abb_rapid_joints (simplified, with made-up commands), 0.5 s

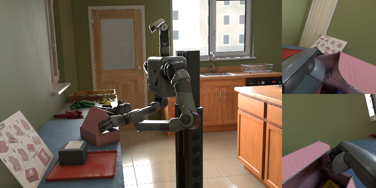R joints -22 14 -30 112 -75 -33 142, 505 -118 916, 78 45 -43, 59 -76 27, 2, tips 19 39 122, 25 62 126, 6 52 122, -14 58 120. L joints -5 34 -51 113 -66 -61 155, 496 96 921, 81 -42 -42, -55 -79 -28, 0, tips 17 -43 120, 24 -56 125, 6 -62 126, -14 -68 122. Torso joints 679. Base. Camera 719 1641 1351, -29 -94 -16, -95 30 -4
T_ROB_R: MoveAbsJ [-22.3,13.6,-30.3,111.7,-75.5,-32.6,142.3], v10, fine, tool0;
T_ROB_R: g_MoveTo 1.7;
T_ROB_R: Set_thumb [19.3,39.1,122.2];
T_ROB_R: Set_index [24.8,62.1,126.0];
T_ROB_R: Set_middle [5.6,52.5,122.5];
T_ROB_R: Set_ring [-13.6,58.4,120.1];
T_ROB_L: MoveAbsJ [-4.8,34.3,-51.1,112.9,-65.9,-61.0,154.7], v10, fine, tool0;
T_ROB_L: g_MoveTo 0.0;
T_ROB_L: Set_thumb [17.1,-42.7,120.4];
T_ROB_L: Set_index [24.3,-55.7,124.5];
T_ROB_L: Set_middle [5.6,-61.9,125.6];
T_ROB_L: Set_ring [-14.4,-67.6,121.7];
Set_torso [679.4];
Set_base [0.0,0.0,0.0];

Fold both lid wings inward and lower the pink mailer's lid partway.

T_ROB_R: MoveAbsJ [-22.7,14.4,-29.5,110.1,-79.4,-30.0,146.8], v30, fine, tool0;
T_ROB_R: g_MoveTo 0.0;
T_ROB_R: Set_thumb [17.4,43.6,120.8];
T_ROB_R: Set_index [24.0,49.8,122.3];
T_ROB_R: Set_middle [5.6,52.5,123.5];
T_ROB_R: Set_ring [-13.7,58.9,120.4];
T_ROB_L: MoveAbsJ [-5.1,34.7,-51.7,111.0,-67.3,-60.0,157.3], v30, fine, tool0;
T_ROB_L: Set_thumb [18.0,-46.3,119.2];
T_ROB_L: Set_index [24.1,-48.5,121.9];
T_ROB_L: Set_middle [5.6,-53.7,122.8];
T_ROB_L: Set_ring [-14.5,-64.4,120.8];
Set_torso [677.8];
Set_base [-0.2,0.0,0.0];
